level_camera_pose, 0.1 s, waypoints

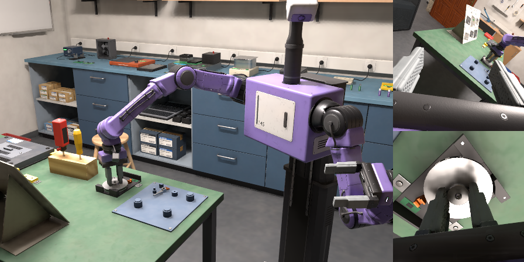R -310 670 1308, 0 100 0, -86 0 -51, 30. L 332 440 837, -99 7 9, 6 -36 93, 94. Base. Camera 698, 0 34 94, 100 0 0
R422668577500600500414500449030 L583610459401507509506464593094 B500500500

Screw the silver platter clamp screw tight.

R423667577500600500401500489019 B500500501
